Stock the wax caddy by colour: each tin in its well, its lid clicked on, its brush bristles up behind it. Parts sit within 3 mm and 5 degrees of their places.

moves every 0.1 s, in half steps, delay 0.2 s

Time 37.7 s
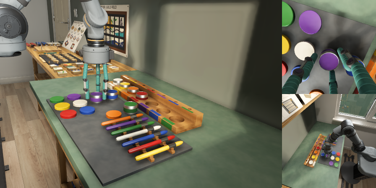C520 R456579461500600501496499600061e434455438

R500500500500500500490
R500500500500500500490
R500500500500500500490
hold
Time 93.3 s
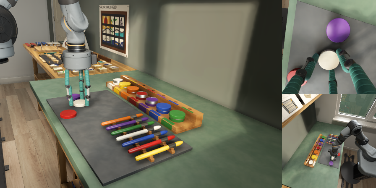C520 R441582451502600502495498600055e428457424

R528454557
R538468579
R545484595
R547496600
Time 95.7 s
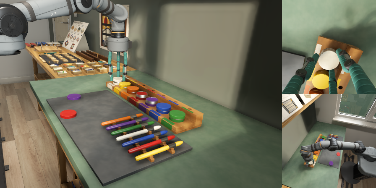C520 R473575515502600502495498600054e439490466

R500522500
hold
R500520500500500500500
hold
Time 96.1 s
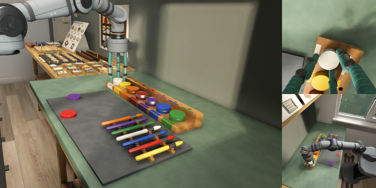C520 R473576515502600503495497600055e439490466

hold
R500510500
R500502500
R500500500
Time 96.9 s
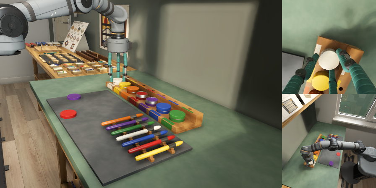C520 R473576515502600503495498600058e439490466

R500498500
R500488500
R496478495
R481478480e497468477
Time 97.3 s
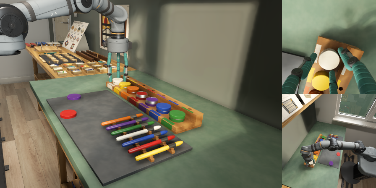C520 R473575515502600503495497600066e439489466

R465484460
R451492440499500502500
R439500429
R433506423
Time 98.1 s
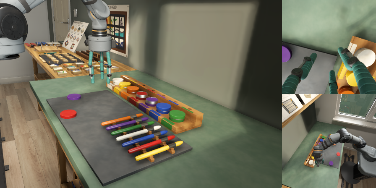C520 R453572493502600503495497600066e432468448

R433508423496500503500
R438506426
R443506434498500503500
R459504451
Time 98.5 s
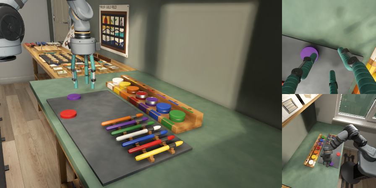C520 R439574477502600502495498600066e424460437

R476502470
R489502487
hold
hold
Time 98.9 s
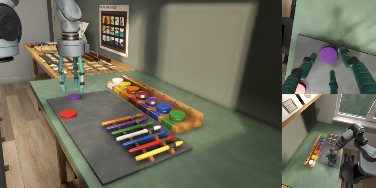C520 R431575467501600502495498600066e420456430

hold
R502506501499498502500
R501514503
R501524503
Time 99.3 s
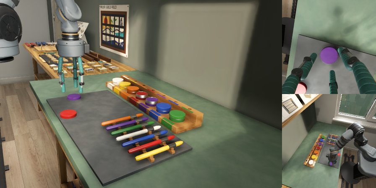C520 R430575467500600501495499600066e420456431

R500528500
R500526500
R500520500500500500500
R500512500
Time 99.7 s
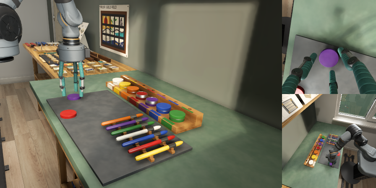C520 R431580468499600501495499600066e421458433

R500506500
hold
hold
R500500500500500500460
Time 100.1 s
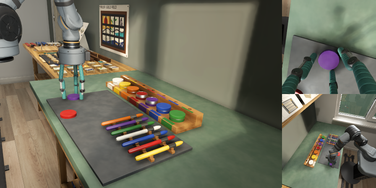C520 R431582468499600501495499600066e421460435

R500500500500500500460
R500500500500500500460
R500500500500500500460
R500500500500500500490
R500500500500500500490
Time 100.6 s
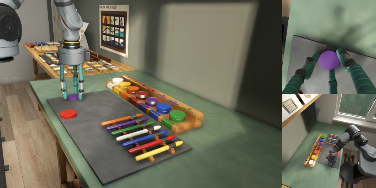C520 R431582468499600501495499600055e421460435

R500500500500500500490
hold
R500498500
R503486499
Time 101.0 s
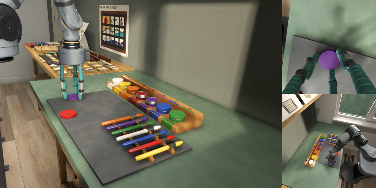C520 R431582468499600501495499600054e421460435

R510470499
R535458495
R563454490
R589468484
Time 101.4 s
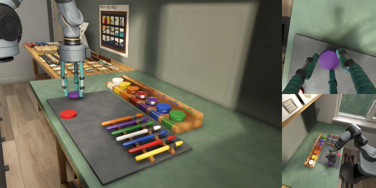C520 R432578467500600501494499600054e422458433

R602484482
R609496481
R609500481
R609500481
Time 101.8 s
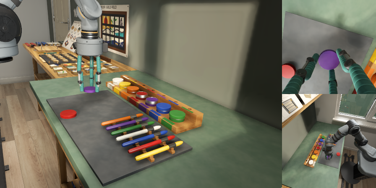C520 R449572464499600501495499600054e430457427

R609498481
R609498481
R609500481
R609500481
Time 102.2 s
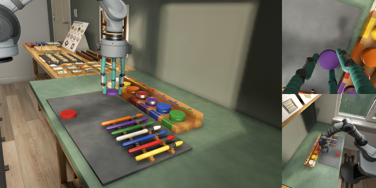C520 R476572459499600500495499600054e443462425

R607500482
R604500483
R596500485
R573500488
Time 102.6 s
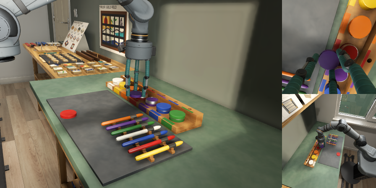C520 R499571454498600500495500600054e456470423

R545500493
R522498498
hold
hold
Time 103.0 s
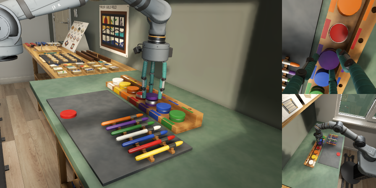C520 R513571451499600500495500600054e464480423

hold
R500508500501500498500
R500514500
R500516500
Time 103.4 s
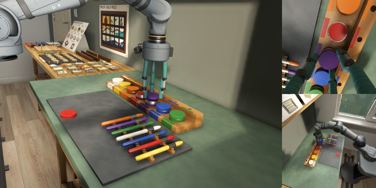C520 R513571451500600500495500600054e464480424

R502516501
R500516500
R500518500
R500518500
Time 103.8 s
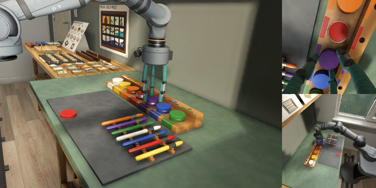C520 R513575451500600501495499600054e465481424

R500522500
R500522500
hold
hold
R500512500
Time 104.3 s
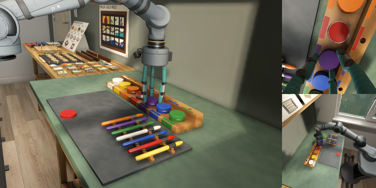C520 R513576451501600501495499600054e465482424

R500502500
R500500500
R500500500500500500511
hold
hold
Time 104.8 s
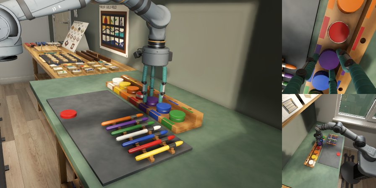C520 R513576451500600501495499600054e465482424

hold
R500498500
R500486500
R497474498
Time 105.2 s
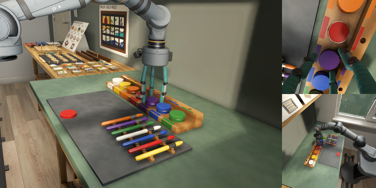C520 R513576451500600501495499600066e465482424

R477476492e485474482
R453488482e474460474
R429496471
R409502465
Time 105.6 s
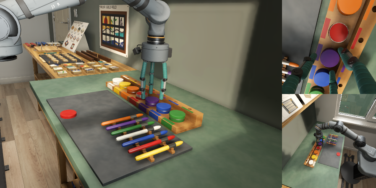C520 R511572451500600501494499600066e463478422

R399504464
R395504462
R396506460
R396506460
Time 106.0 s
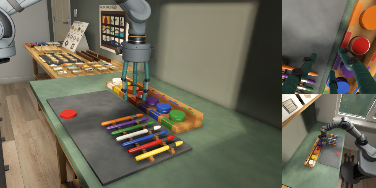C520 R493572444502600501494499600066e452465415

R397506463
R397506463
R398506461
R398506461
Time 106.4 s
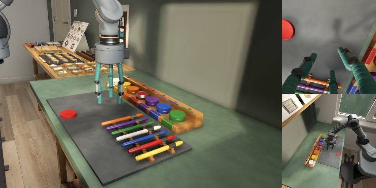C520 R470573437502600501495499600066e440456409

R402506463
R410504468498500503500e455486482
R431504475e463494479
R457502483e479500488
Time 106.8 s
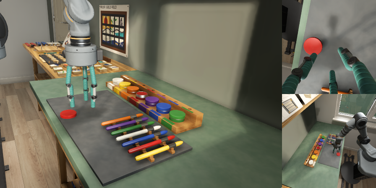C520 R448574429502600501495499600066e429449405

R481502494e493502496
hold
hold
hold
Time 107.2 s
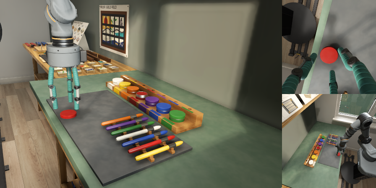C520 R437575425501600501495499600066e423449402

R500506500
R502514501
R503522499
R502528501
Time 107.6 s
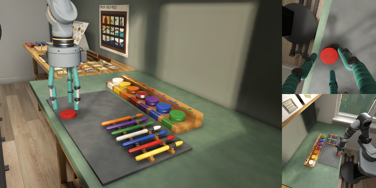C520 R437575425500600501495499600066e424449402

R500526500
R500520500
R500512500
R500506500
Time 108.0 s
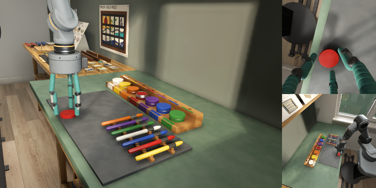C520 R438581425500600500495500600066e426453406

hold
hold
R500500500500502500460
R500500500500502500460
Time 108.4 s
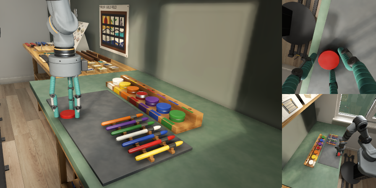C520 R438583425500600501495499600066e427454407

R500500500500500500460
R500500500500500500460
R500500500500500500490
R500500500500500500490
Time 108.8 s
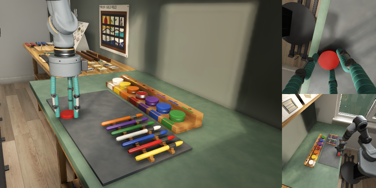C520 R438583425500600501495499600055e427454407

R500498500500500500490
R502488501
R505474503
R525460516
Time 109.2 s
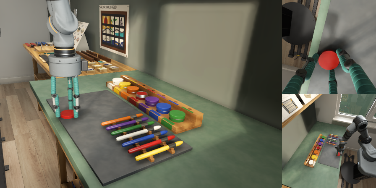C520 R438582425500600501495499600055e427454407

R547454531
R568466545
R581482555500500500500
R586494560
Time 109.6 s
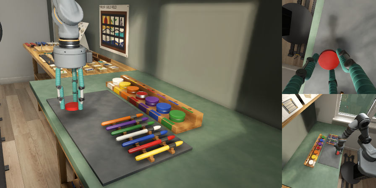C520 R441576427500600501495499600054e427450403

R588498559
R588498559
R587500558
R587500558
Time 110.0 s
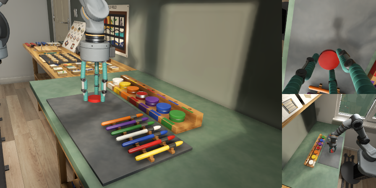C520 R461572440499600500495499600054e436455410

R588500559
R588500559
R587500558
R583500556
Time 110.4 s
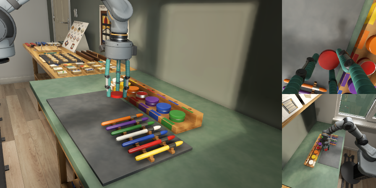C520 R480572453499600500495500600054e447463420

R574500551
R555500538
R535500524
R516500512
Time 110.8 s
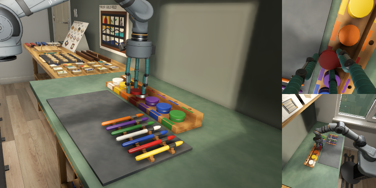C520 R496571463498600500495500600054e457476430

hold
R502500501
hold
hold
